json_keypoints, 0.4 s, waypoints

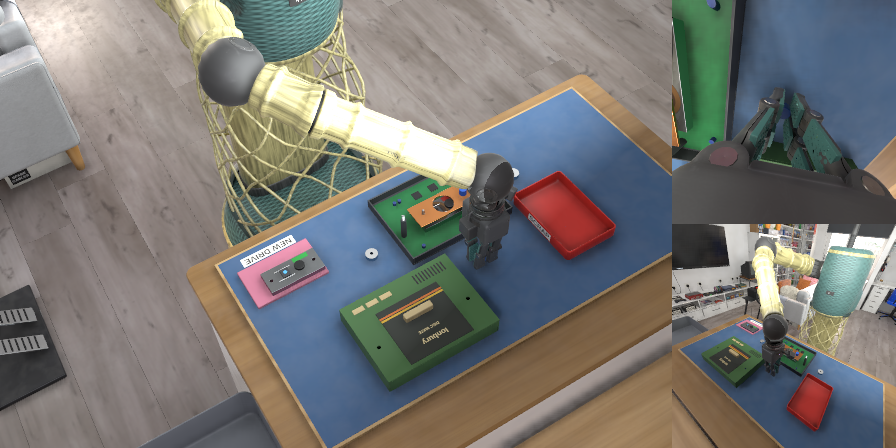R 890 -5 37, -1 0 -100, 100 -3 -1, 11. Camera 1656 -651 1429, -56 25 -79, 51 85 -9
{"arm": {"points": [891.3, -4.8, 157.5, 874.7, -4.6, 37.6, 905.7, -5.7, 37.3]}}

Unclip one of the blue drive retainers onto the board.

{"arm": {"points": [891.1, -4.8, 148.3, 876.9, -4.6, 28.4, 903.7, -5.5, 28.2]}}
